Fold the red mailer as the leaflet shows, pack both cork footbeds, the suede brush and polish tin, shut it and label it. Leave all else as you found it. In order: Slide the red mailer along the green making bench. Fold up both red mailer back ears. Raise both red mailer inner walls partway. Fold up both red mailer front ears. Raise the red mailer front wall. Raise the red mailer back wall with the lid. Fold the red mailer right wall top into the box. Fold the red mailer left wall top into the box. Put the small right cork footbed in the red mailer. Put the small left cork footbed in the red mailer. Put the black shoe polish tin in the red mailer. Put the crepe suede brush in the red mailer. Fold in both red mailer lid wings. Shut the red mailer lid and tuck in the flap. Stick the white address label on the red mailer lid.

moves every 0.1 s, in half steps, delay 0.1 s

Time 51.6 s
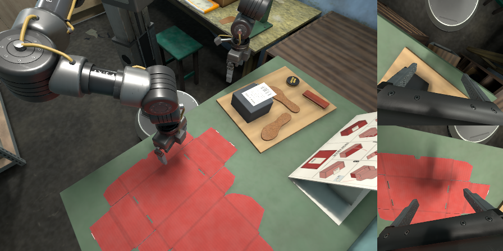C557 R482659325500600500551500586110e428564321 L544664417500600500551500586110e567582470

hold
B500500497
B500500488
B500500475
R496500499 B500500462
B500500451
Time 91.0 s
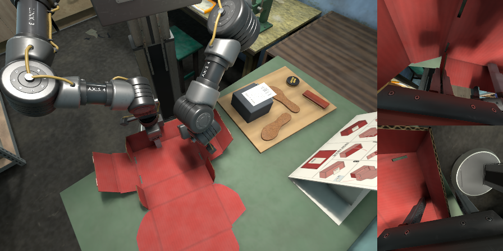C557 R460683349500600500463500593073e413582325 L494671355478579557407500464002e526577366

R503500495500500500472
R505500491 L501502504500500500528
R505500491
R503500495
L500502502502500500500
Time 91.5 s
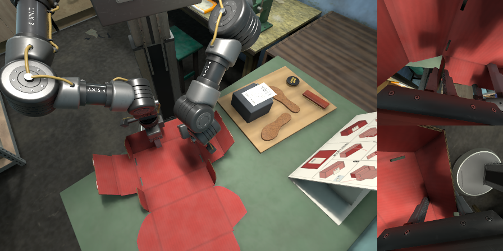C557 R461683347500600499464501593048e413582325 L494671356478579557407500463027e526577366

R500502500 L500500500500500500500
R500502500500500500503
hold
hold
R500502500502500502500
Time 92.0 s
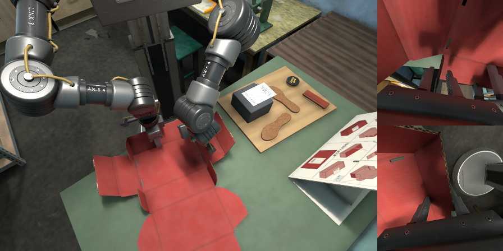C557 R461683347501600499463502593050e413582325 L494671356478579557407500463030e526577366

R498500502502500502496
R500496500
R500490500504500501490 L500498498
R501486496504500501490 L507474483493500497500
R501488494504500501490 L518444460487500494500
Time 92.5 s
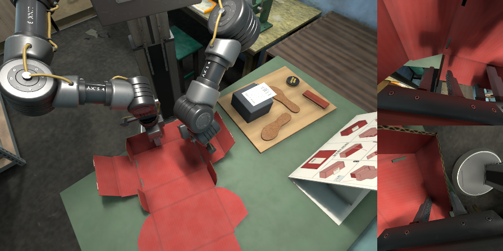C557 R461681347500600500463500593042e413581325 L494670355478580556407500464030e527576366

R504488489502500502490 L529436432474500488500
R506494487502500502490 L538452414461500484500
R506502489500500500490 L542476401454500482500
R503512493500500500490 L549494394452500480500
R500520498502500502490 L546506393452500480500
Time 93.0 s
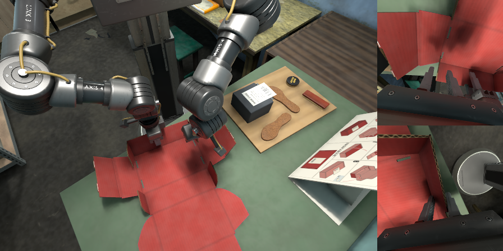C557 R462679344500600499464501593025e413579324 L503660334489595528407500464030e534563364

R496530501504500501490 L548510390452500480500
R496536503504500501490 L545526395454500482500
R495542505505500503490 L541550406458500483500e497540507
R495544505507500505490 L527576432472500489500e483568507
R495546507509500505490 L517588457e461586511
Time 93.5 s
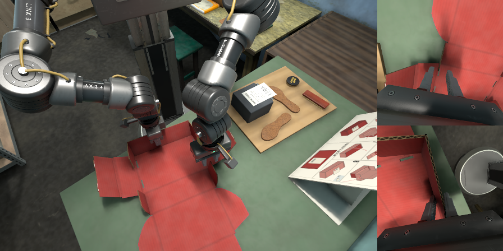C557 R463680343501600496464504593020e414580324 L512668312503600493407500463030e533568365

L508572476e457572511
R501502496500500500492 L500496498e506492497
R501488494498500498493 L495466507500500500500
L499468506
hold
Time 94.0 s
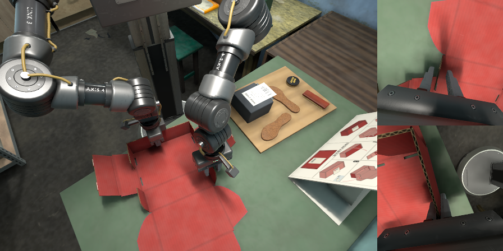C557 R463681342502600495464505593005e414580324 L513671310503600492407500463030e531571365

hold
R500508500509500503500 L501516494
R498514502513500504500 L502528489e473536507
R499516504511500504500 L502536489e459548507
R500514502 L504532489
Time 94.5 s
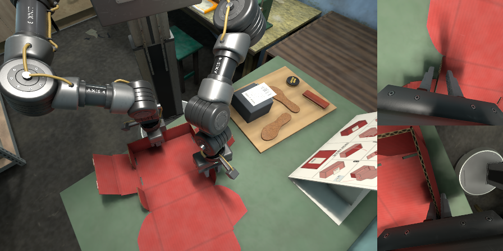C557 R463682343500600500464500593005e414581325 L513676308503600493407500463030e527577366

R500510502 L503522491
R498510500
L500502498
hold
R498506502
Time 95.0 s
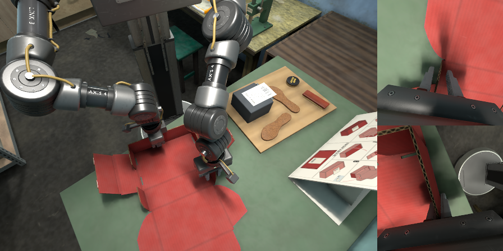C557 R463683343500600500464500593005e414582325 L513678307503600492407500463030e523580367

hold
hold
L500500500500500500470
hold
hold
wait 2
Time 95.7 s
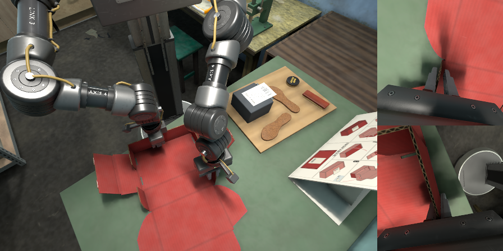C557 R463684343500600500464500593005e414582325 L513678307503600492407500463003e523580367

hold
hold
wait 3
L501502504493500497500
L499496506482500491500e571488500
L499488506471500487500
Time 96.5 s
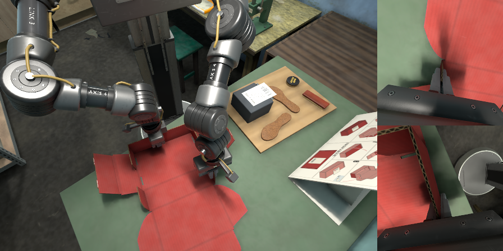C557 R463684343500600500463500593005e414582325 L513677308505599488407500463002e529578367

L497486509463502484500
L495484509457502483500
L494484513455502483500
L493486515454502482500
L493488517456500481500
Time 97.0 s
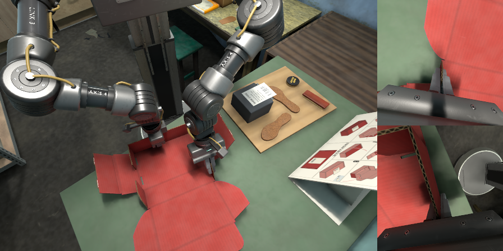C557 R463684343500600501463499593005e414582325 L512673311518588455407500463002e543576368

L493488517456500481500
L491492518456502481500
L491492518457502483528
L494496513469502487500
L497500505
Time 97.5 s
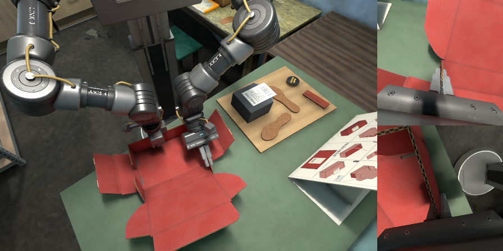C557 R463684343500600501463499593005e414582325 L511671315528564429407500463005e540583369

hold
hold
R498504500502500500495
hold
hold
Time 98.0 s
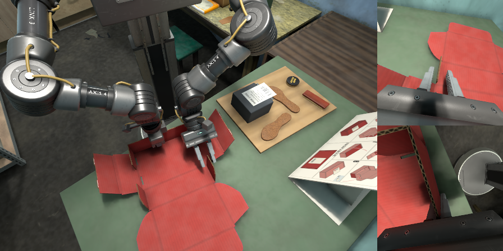C557 R463684343500600501463499593003e414582325 L510671315528563428407500464030e540583369

L500500500504500501500
R498504500 L499492506533500515500
L496480513566496529540
L496462513566470541540
L496456513546438543540
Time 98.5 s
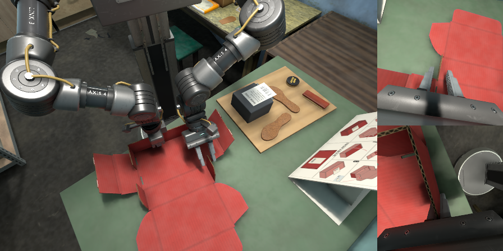C557 R463684343500600501463499593003e414582325 L510669317521583448408500462031e544578368

L498456511525414538540e480474489
L501458506516402534540e471454485
L506468497514398532537e467448483
L508484490516398534500e474474490
L508510488516398534500
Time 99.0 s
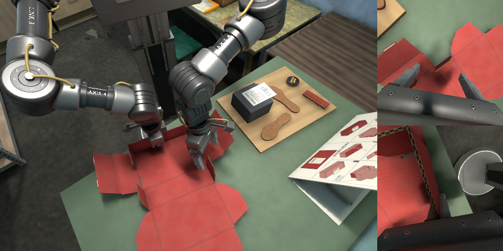C557 R463684343500600501463499593003e414582325 L511659317517597484469490405104e540567365

L505532491514400532500
L501546496511412529500
L499548496510430523500
L499546496506460513500
L499544494503482506500
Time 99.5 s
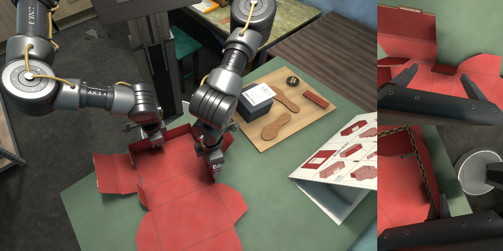C557 R463684343500600501463499593003e414582325 L511668316500600500535500406104e534577367

L501530496
L502516498
L502506498
hold
hold
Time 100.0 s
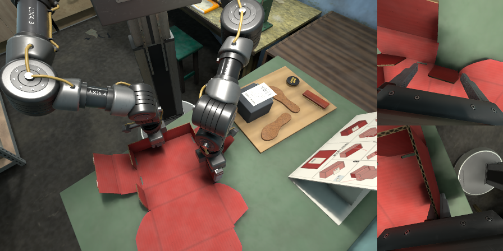C557 R463684343500600501463499593003e414582325 L511673315500600500537500407104e531580367

hold
L496494511498500500496
L492490524498500498492
L490480534500500500500
L488474537504502501487
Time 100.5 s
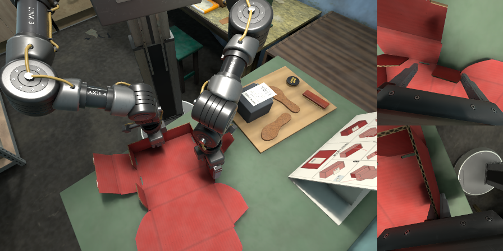C557 R463684343500600501462499593003e414582325 L510671319500600499537499407096e538579368

L484474539507502503500e535482502
L481478542507500503500e526474496
L480484546509500503500e522474498
L480490548509500503500e516482499
L480500546e510486498
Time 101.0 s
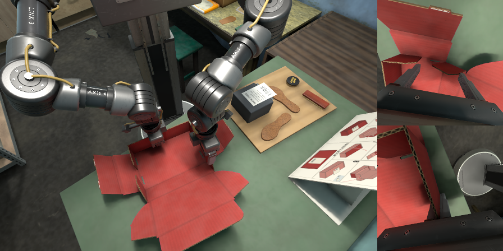C557 R463684343500600502462499592003e414582325 L506664328499600501536502407093e545574368

L479506542e506488499
L479512540e504494499
L480516538507500503503e502508502
L483520533502500502500
L487522529498500500492
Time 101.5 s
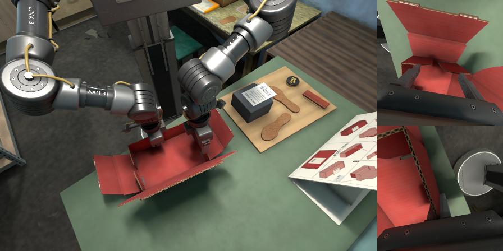C557 R463684343500600501462499592003e414582325 L502664337500600501537501407094e547572368

L489522520498502500500
L490518514
hold
L495510505504500501500
R501504496500504502500
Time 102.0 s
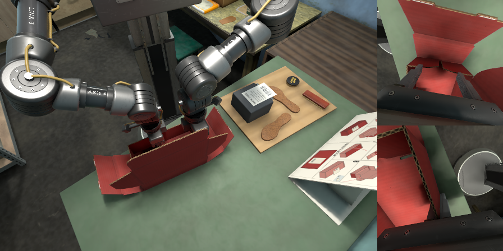C557 R463684343500600501462499593003e414582325 L500666339501600498536498407083e548573368

hold
hold
hold
hold
R502502498500504502521
R502496498
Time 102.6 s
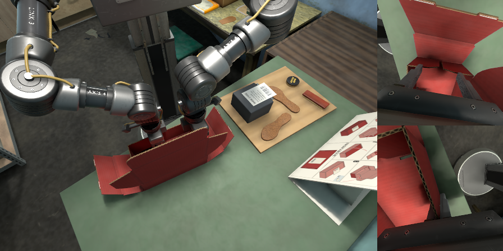C557 R463683343500600501462499593006e414582325 L500666339501600499536499407083e548573368

R500486498
R498468500500502502493
R498444502
R500420502500500500500
R500410502
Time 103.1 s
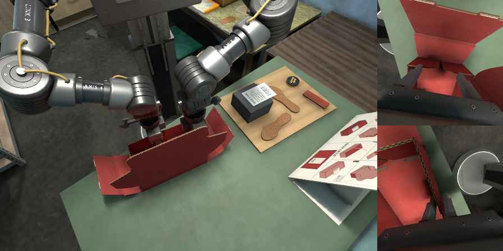C557 R463674344500600501464499593014e413576323 L500666340500600499536499407084e548573368

R498406500500498500500e493428485
R493410493500492500500e494416487
R485414482498482502500e494402489
R468434465498464502500e476416490
R451454450496448503500
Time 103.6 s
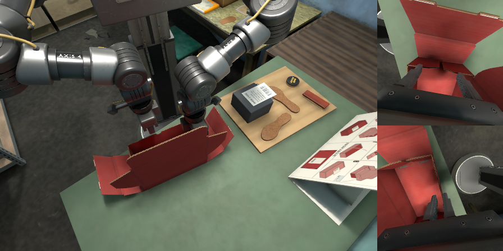C557 R461654342499600500456500590014e412560321 L500666340500600499536499407084e548573368

R438474438494440503500
R434484432494440503500
R433490430494440503500
R433490430494438503500
R436490432492438503500
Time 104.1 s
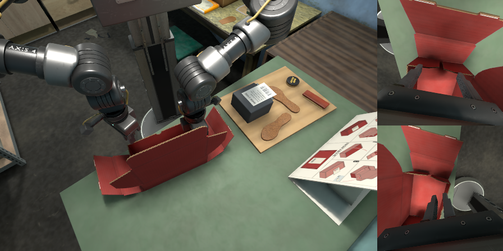C557 R444648325499600494416502554014e393549321 L500666340500600499536499407084e548573368

R436490432492438503500
R436490432492438503500
R432490433492438503500
R430492437492440503500
R429494439494438503500
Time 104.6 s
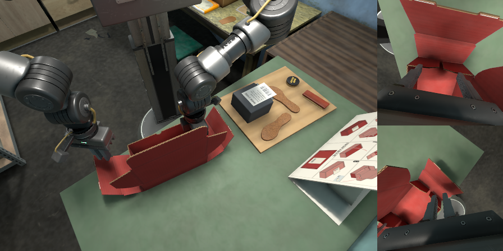C557 R427645309501599488400501505014e374546324 L500666340500600499536499407084e548573368

R429504441494438503500
R434516444494442503500
R452544459494456501500
R474570476496474501500
R492586491
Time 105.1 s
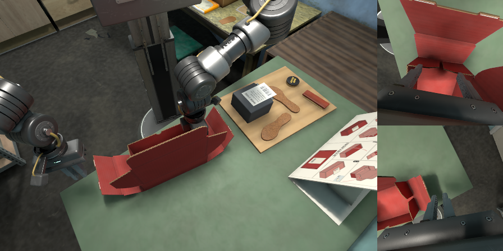C557 R413652299505599485406499465014e363550328 L500666340500600500536499407084e548573368

R504580497
R506556501
R504528501
R500508500
hold
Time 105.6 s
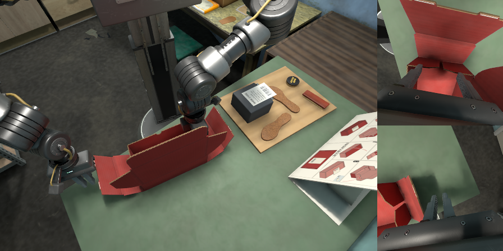C557 R414664299505599485407499464014e365558327 L500666340500600499536499407084e548573368

hold
hold
R530490499493492497508
R557478502488486492518
R573466512484488491500
R570464520485494493521
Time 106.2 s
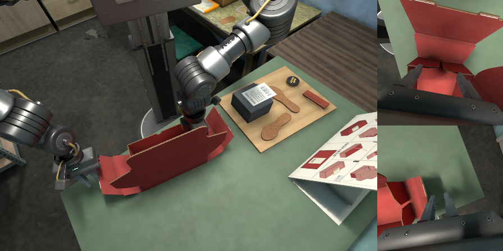C557 R422660299510597479409500459032e367557327 L500666340500600500536500407084e548573368

R570466527486498492500
R572470530486500492508
R574476530486500492500
R572488530487500494504e556500482
R566498527487500494500e556506484
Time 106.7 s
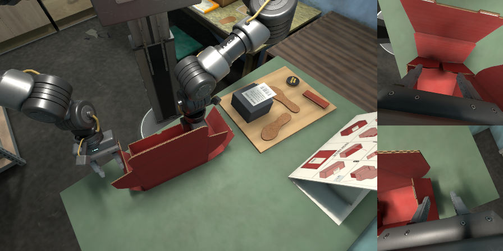C557 R439654306515593468409500458054e376556324 L500666340500600500536499407084e548573368

R559508524487500494504e557514488
R553520523491500495500e555522490
R546528518496500499504
R535536514
R528544511500500500503
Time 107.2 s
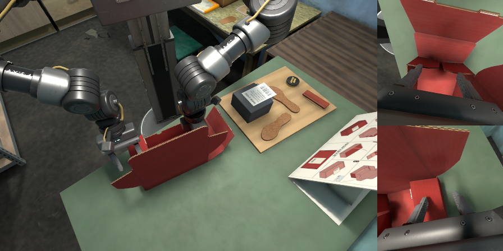C557 R451658311517591461409499458061e389560321 L500666340500600500536499407084e548573368

R518548509500500502500
R511550506497498507500
R502550500494498515500
R495552497491500520493
R491548493490500522500
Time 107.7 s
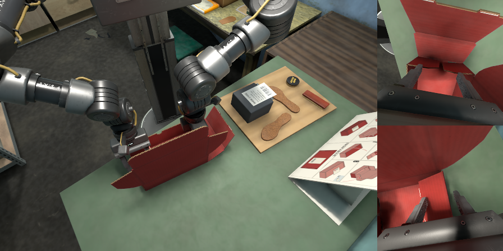C557 R453670312510590459410491458063e399569321 L500666340500600500536499407084e547573368

R486546492488500524488
R484538491490500522500
R485528493493500517460
R489518494495500509460
R491514495499500504490
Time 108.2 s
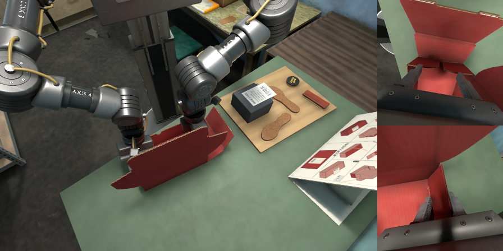C557 R449676310497588452412474459030e409575323 L500666340500600500536500407083e548573368

R498518498502500500490 L499510496
R499514496502502498474e498504500
R499502496503502491500e483492497
R500498500504500489500
hold
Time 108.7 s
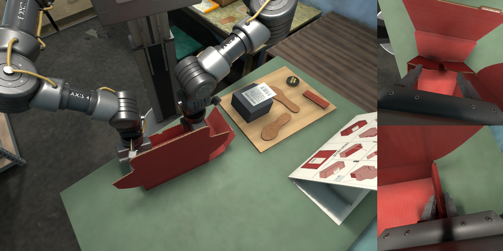C557 R449678311501589454411480459019e405574322 L500666340500600500536500407083e547573368

hold
hold
hold
hold
R499502496
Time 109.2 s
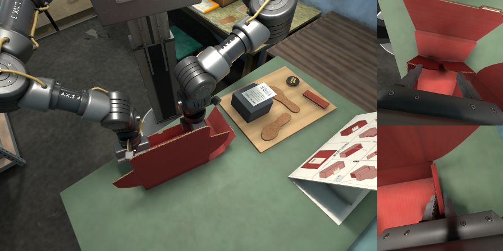C557 R449678311504589455411483458017e403574322 L500666340500600500536500407084e547573368

hold
hold
R497504496503502493500
R497504496509502482500
R495508497510502478500
R493510495507500483496e437516509
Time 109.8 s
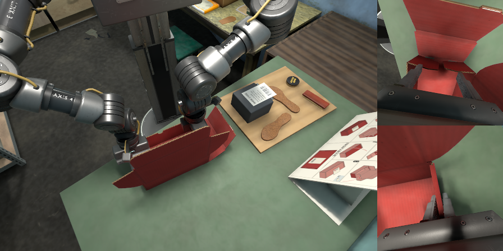C557 R450678311512591460410494458012e393574323 L500666340500600500536500407083e547573368

R495516495503500491500e459526511
R497522496e481528509
R500530498e495530509
R498528498e501522506
R498526498
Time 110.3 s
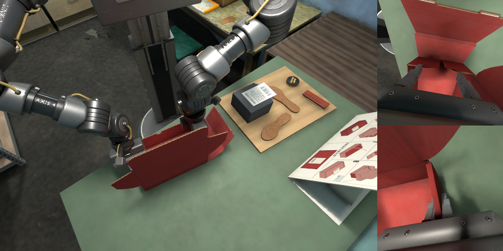C557 R449680311518591462409500458010e387578324 L500666340500600500536500407084e547573368

R497524496498500500519
R495522495495500505500
R495522493490500510500
R494522491486500515500
R494524491486498513500
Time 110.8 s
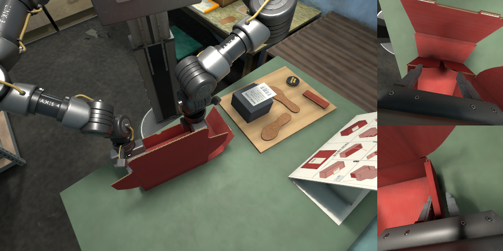C557 R448681311512592463409495458029e392578324 L500666340500600500537500407083e547573368

R497522492487498508500
hold
hold
hold
hold
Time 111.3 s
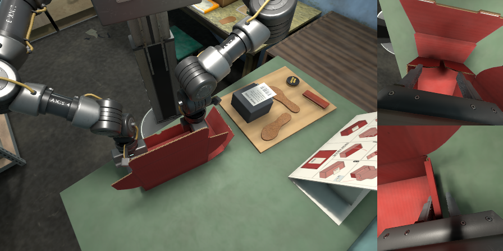C557 R447682310506592461410488458029e395578323 L500666340500600500536500407083e547574368

hold
R503516495492500491500
R505512495495500485500
R508508497499502480500 L499508496
R508506497499502480479 L497508496
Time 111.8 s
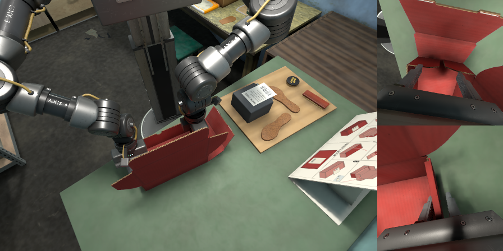C557 R448681311511592463410493457029e391578324 L500666340500600500536500407083e547574368

R506504497 L495508495
R503504495495500493500 L495504495498500498460
L497484496498500500460e501478496
L500462498498500500460e503454491
L502442498e509442492
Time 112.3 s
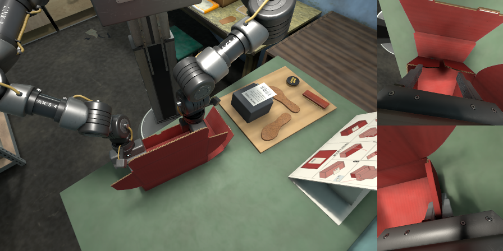C557 R449681311517592464409500458010e388578324 L499664339500600500536500407077e547569367

L502438500500502500460e503440491
L509442505500508498460e510438496
L516446511500518498470e516438499
L530458521499534496500
L539468528499548494500
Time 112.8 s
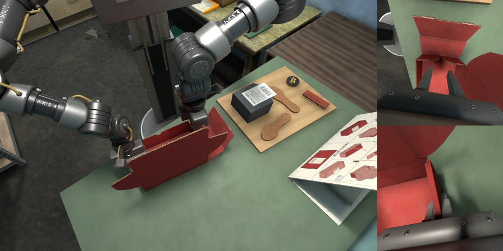C557 R449681311517592464409500458010e388578324 L501650341501600499529498404020e551555367

L548480530499556494500
L550488530499558494500
L555492527499560494500
L557494523499560492500
L560496518499558492500e544476521
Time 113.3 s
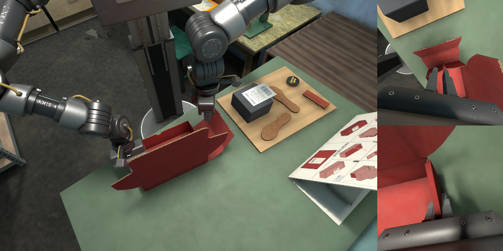C557 R449681311517592464409500458010e388578324 L513645348505600495481496402013e562549371

L559496512497558494500e547476524
L561498510497558494500e547486526
L561500510499560494500e552498530
L560506508499558492500
L556514507497558492500
